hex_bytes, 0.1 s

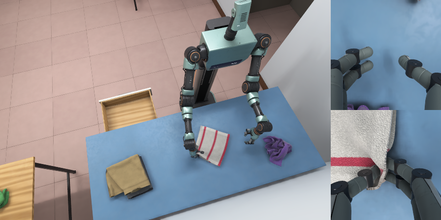R 191 1476 267, 27 96 -10, -35 0 -94, 2, tips 0 -16 144, 12 3 147, -12 4 146. L 585 1420 373, -17 98 -7, -3 7 100, 38, tips 0 28 145, 12 -27 146, -12 -27 146. Base. Camera 2301, -3 91 40, 100 4 0

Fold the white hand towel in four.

8177F180A8067FF7F4FFF800800800800800800800800800800800800800800800B2180080080080080080080080080080E8017F4
